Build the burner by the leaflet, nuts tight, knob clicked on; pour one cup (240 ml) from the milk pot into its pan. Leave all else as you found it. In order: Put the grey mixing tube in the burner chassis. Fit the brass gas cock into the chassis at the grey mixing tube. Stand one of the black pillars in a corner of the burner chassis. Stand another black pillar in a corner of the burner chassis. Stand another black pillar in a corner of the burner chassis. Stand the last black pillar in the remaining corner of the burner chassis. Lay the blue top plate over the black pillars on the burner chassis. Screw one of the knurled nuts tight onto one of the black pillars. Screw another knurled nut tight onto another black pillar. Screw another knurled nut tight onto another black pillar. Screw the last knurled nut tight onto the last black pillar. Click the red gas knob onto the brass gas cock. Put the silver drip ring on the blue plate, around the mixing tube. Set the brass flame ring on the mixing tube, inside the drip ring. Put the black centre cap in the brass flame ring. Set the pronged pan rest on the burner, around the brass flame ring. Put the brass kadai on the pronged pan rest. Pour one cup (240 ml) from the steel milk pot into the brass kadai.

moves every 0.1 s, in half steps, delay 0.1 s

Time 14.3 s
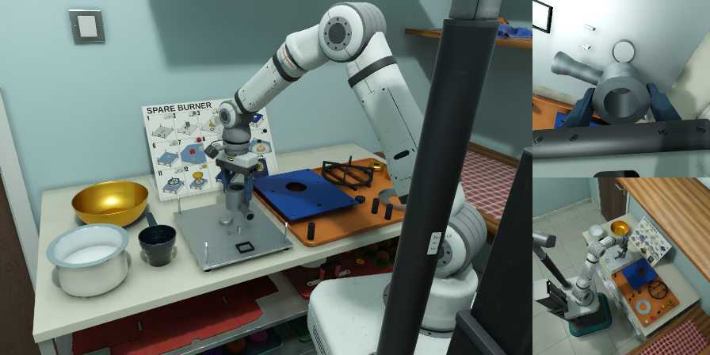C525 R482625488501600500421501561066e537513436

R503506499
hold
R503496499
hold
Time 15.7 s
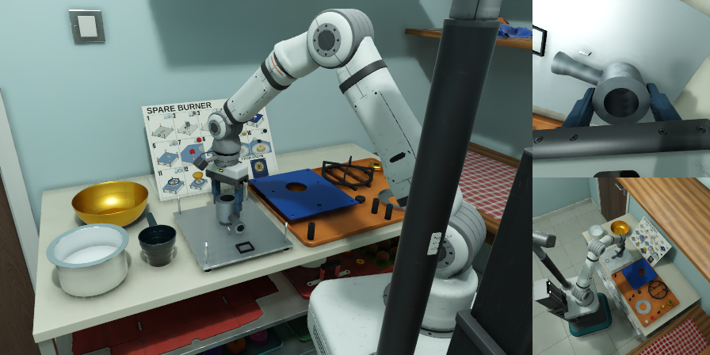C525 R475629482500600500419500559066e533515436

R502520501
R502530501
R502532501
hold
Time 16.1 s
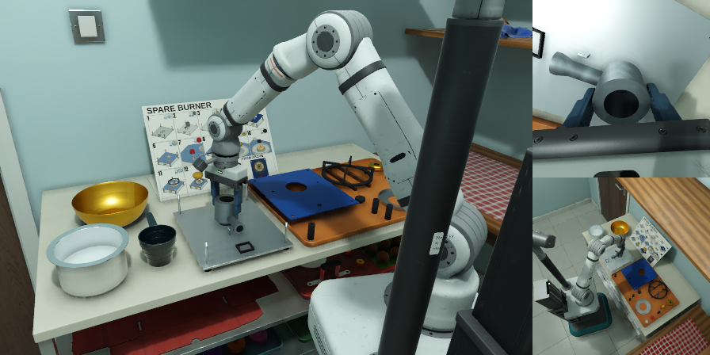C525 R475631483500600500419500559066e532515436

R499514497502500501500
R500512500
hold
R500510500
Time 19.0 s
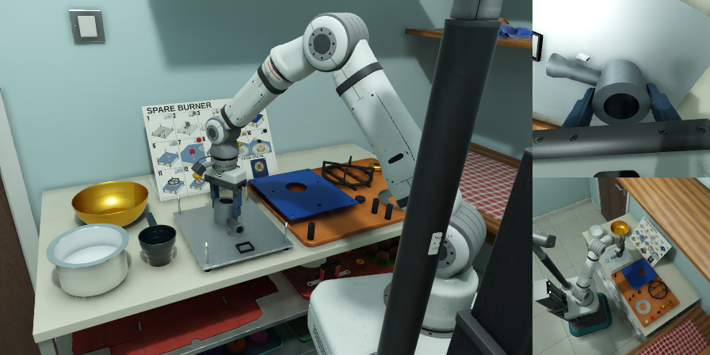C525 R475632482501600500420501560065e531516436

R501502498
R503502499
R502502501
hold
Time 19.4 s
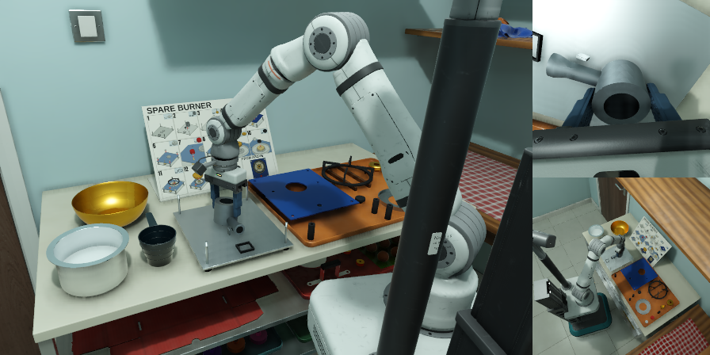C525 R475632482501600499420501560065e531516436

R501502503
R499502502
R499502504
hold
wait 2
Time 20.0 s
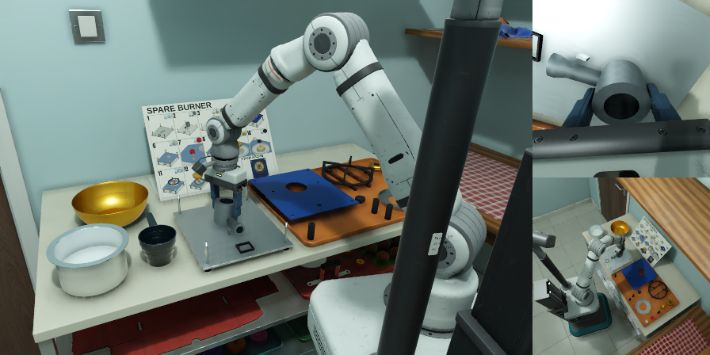C525 R475632482501600499420501560065e531516437

hold
R497502503
hold
R495502502
R496502501
R496502499
hold
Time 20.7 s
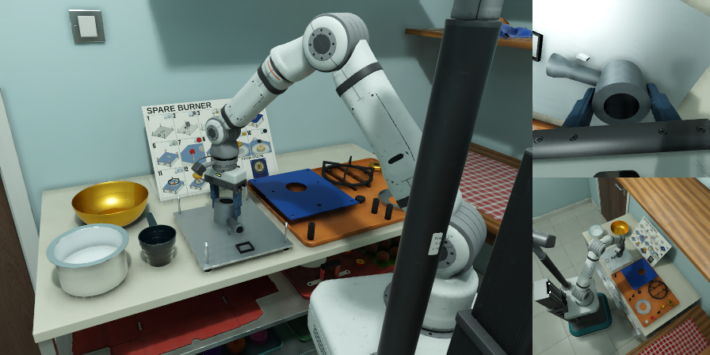C525 R475632482502600500420502560065e531516437

R497502497
R499502496
hold
R501502496
R503502499
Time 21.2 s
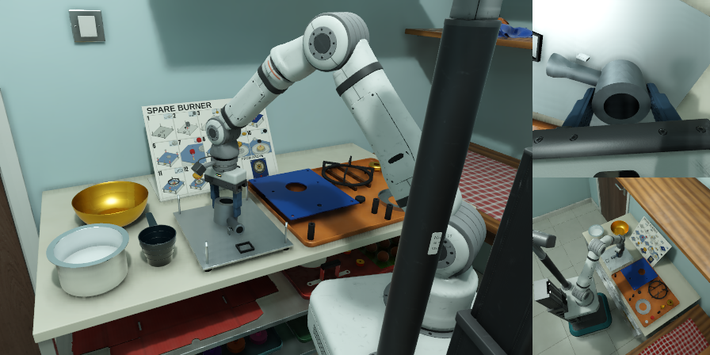C525 R475632482501600500420501560065e531516436

hold
R504502501
hold
R503502503
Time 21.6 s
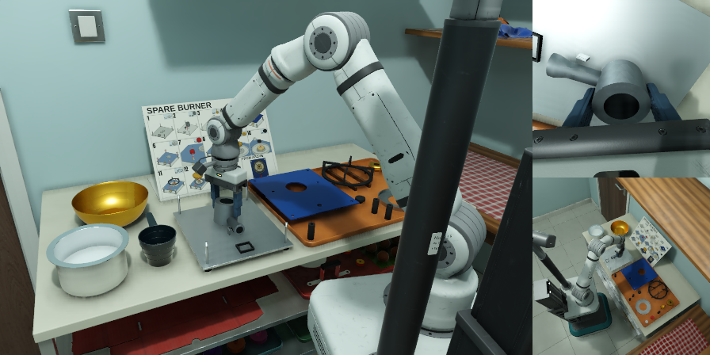C525 R475632482500600500420500560065e532516436

R501502504
hold
R498502506
hold
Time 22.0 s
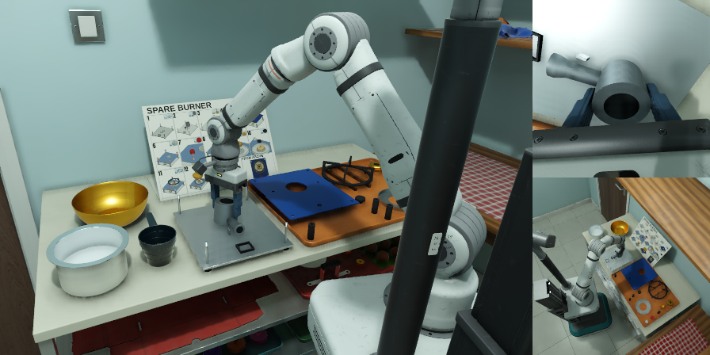C525 R475632482500600499420501560065e532516437

hold
R499500504504500499500
R499500502508500496500
R498496499515502493500
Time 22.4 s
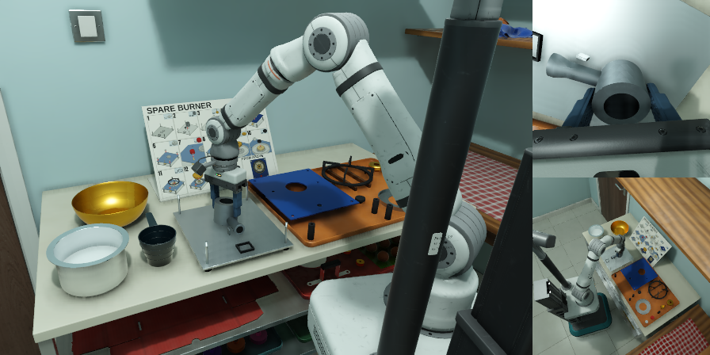C525 R475632482502600500420501560065e531516437

R499494497519504490500
R499496496516504491500
R499500497509504493500
R501504498
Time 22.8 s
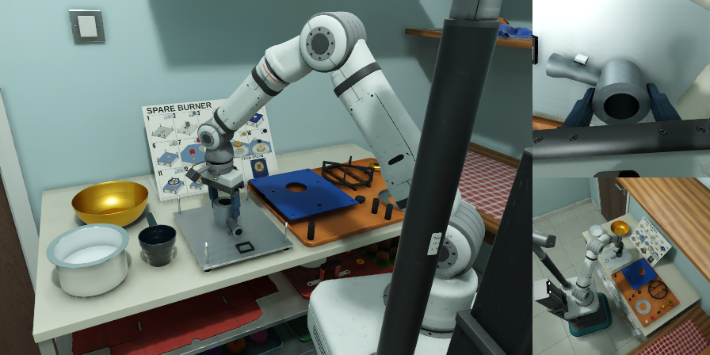C525 R475632481508599510422500562065e530516433

R501506498
R501504498
hold
hold
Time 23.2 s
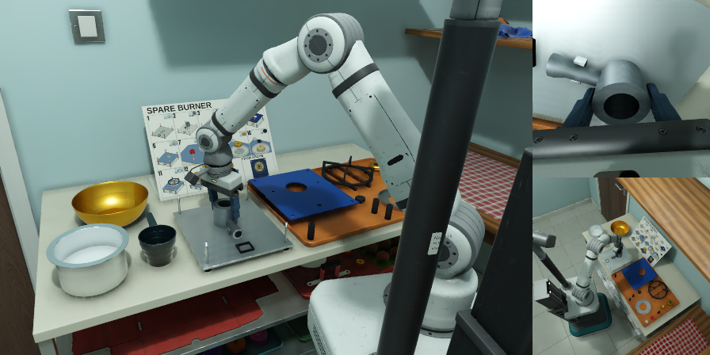C525 R475633481509599511422500563065e528516433

R500502500500500500514
hold
hold
hold
hold
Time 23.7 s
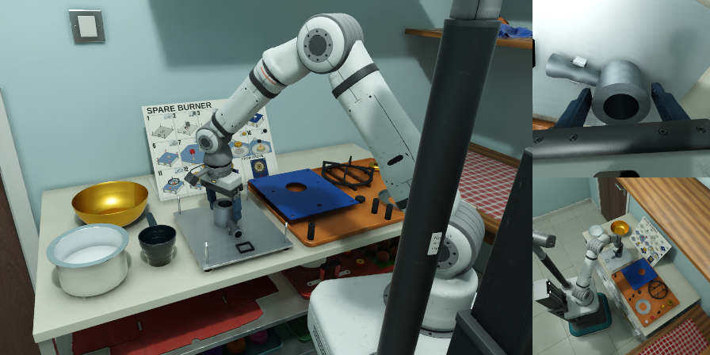C525 R475634481509599512422500563079e528517433

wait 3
R502484501
R502466501
R507434505
R518416510500500500492
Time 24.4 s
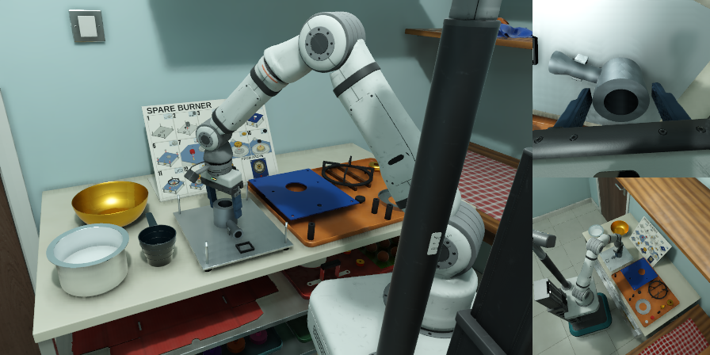C525 R475631481509599511422500563079e530515432

R549428528
R581460546497500501492
R600490559497500501492
R603502562497500501500
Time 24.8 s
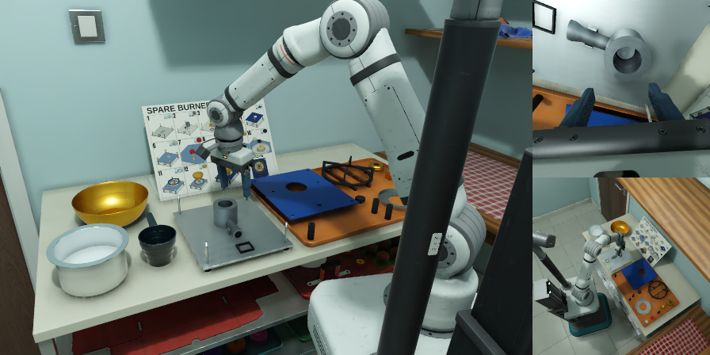C525 R484618487508599511422500563071e539509431

R603506562497500501492
R603506562497500501500
R604506560497500501492
R604506560497502501500
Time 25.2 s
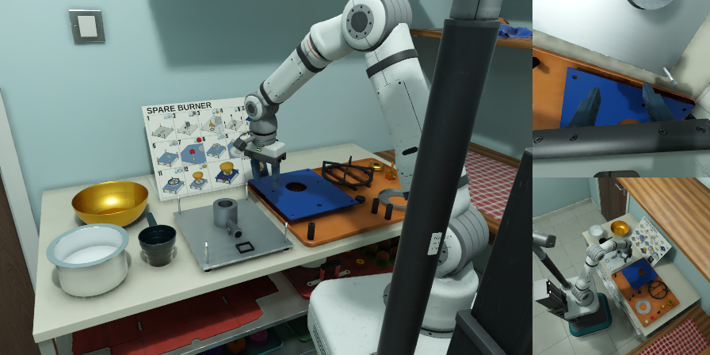C525 R505618499507599509422500562055e549507435

R604506560497502501492
R603504562497500501500
R603504562497500501492
R603504562
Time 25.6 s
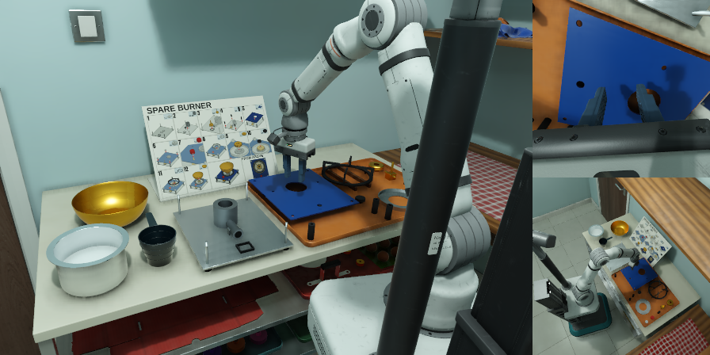C525 R526620512506600507422500563039e558507441

R603506562499500502497
R603504562499500502500
R604504560497500501500
R603504562497500501500
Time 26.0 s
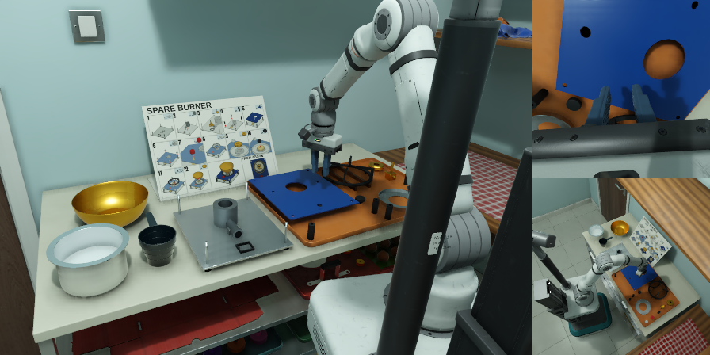C525 R547621525504600505422500563028e566509448

R603506562497500501500
R603506562
R603504562499500502500
R603504562497500501500
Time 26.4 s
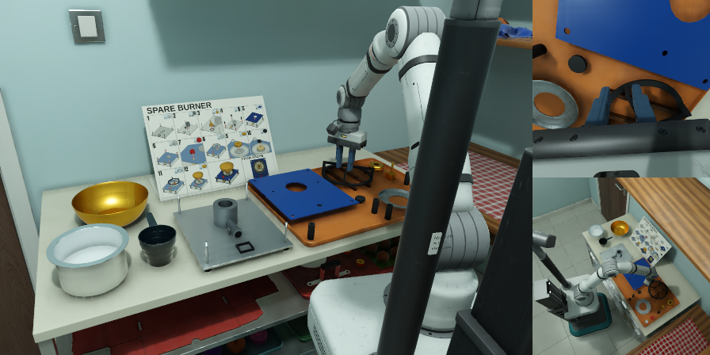C525 R568622537503600504422500563028e575514457

R605504563497502501500
R603506562
R604506560499500502500
R602506560497500501500
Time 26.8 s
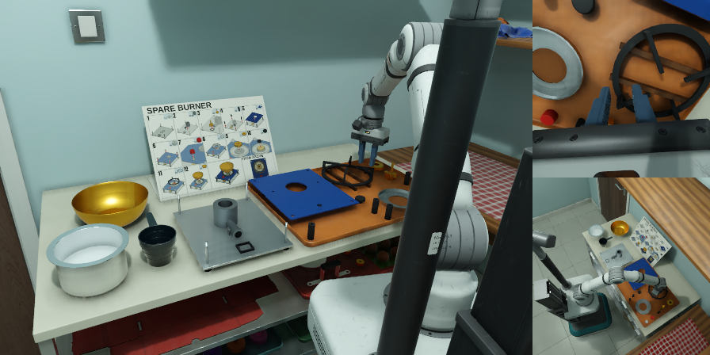C525 R589623550502600502423500563028e585522466

R598504558497500501500
R589504555
R570502542499500502500
R548502528
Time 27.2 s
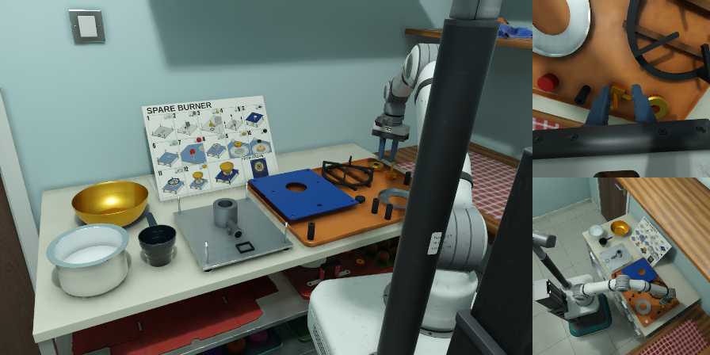C525 R609623562500600500422500563028e595533475

R522502514
hold
hold
hold
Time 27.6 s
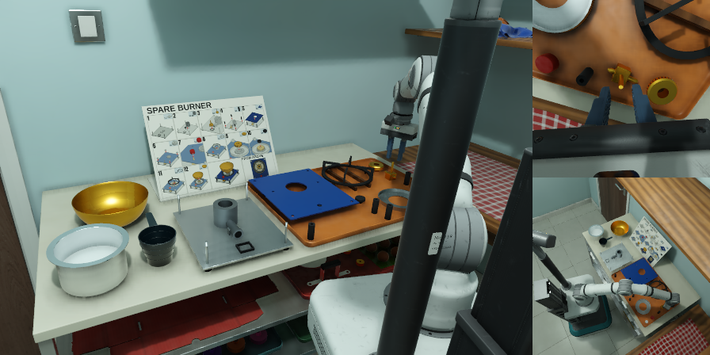C525 R616624566500600500423500563028e598539478

hold
R499510497
R499522496
R499540496
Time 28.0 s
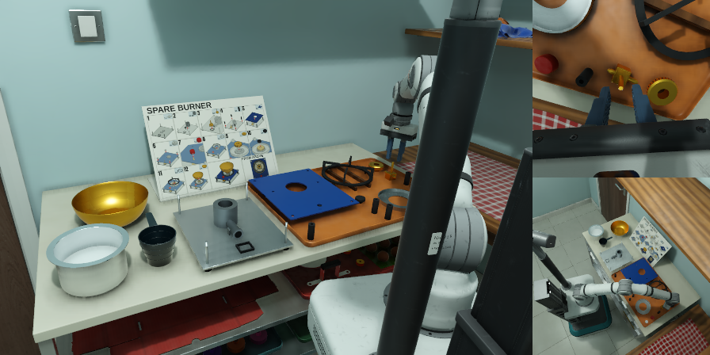C525 R615625565500600500423500563028e598539478

R499548497
R500542500
R500528500
R500512500
